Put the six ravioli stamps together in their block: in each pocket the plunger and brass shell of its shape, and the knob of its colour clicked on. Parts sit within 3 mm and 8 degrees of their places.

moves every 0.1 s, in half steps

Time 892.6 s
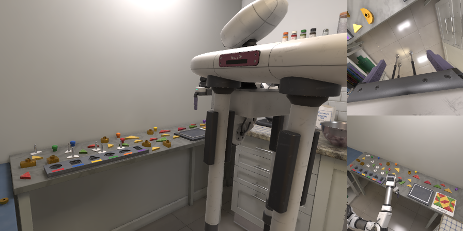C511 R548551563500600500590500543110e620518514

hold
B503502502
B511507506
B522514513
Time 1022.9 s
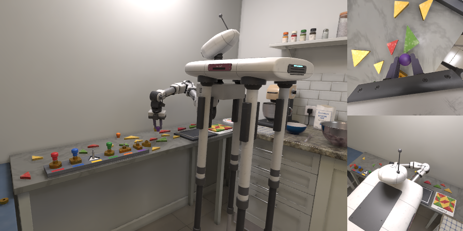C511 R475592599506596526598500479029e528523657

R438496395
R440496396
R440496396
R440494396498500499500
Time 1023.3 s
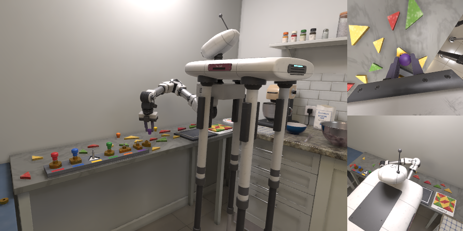C511 R463591577506596526598500479029e504521643

R440496396
R446498404
R455500415
R471500448
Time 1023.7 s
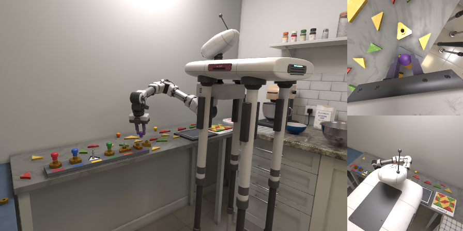C511 R452591559506596526598500479029e487522627

R488500479
hold
hold
hold
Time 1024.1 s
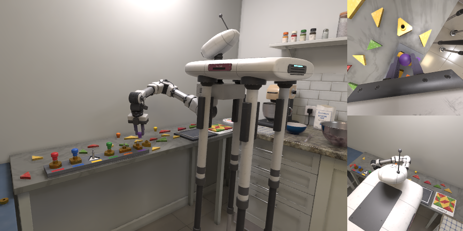C511 R452591558506597525598500479029e485522625

R493504489
R488508479
R489510482
R496506492
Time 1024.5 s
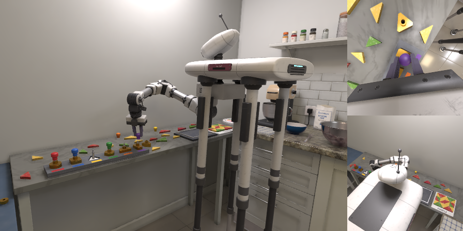C511 R450592555506596526598500479029e483523622

hold
hold
hold
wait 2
R497502497
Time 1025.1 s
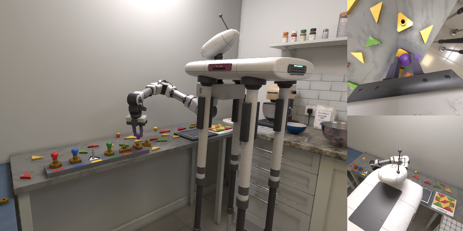C511 R450592555506597525598500479029e483523622

R491506495
R493514496
R497522497
R500524500
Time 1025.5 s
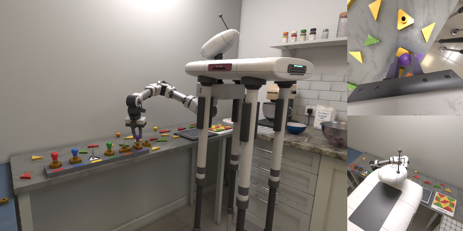C511 R449595554506596526598500479029e482524621

R500522500
R500514500
hold
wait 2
R500514500
